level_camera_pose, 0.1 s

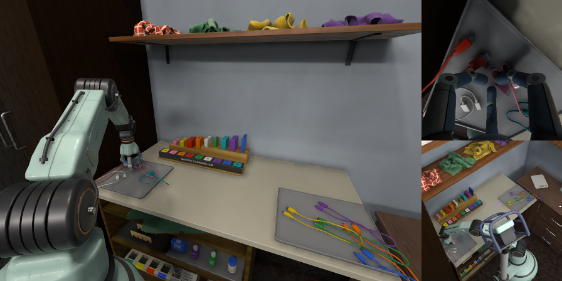R -420 539 882, 0 100 -1, 97 0 -26, 17, tips 0 -16 132, 15 8 133, -14 8 133. Base. Camera 551, 0 40 92, 100 0 0
R395635471500600499597500474017t500500500i500500500m500500500 B500500500

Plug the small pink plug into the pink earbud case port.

R395635471500600499597500474009t500504500i496498500m504498500
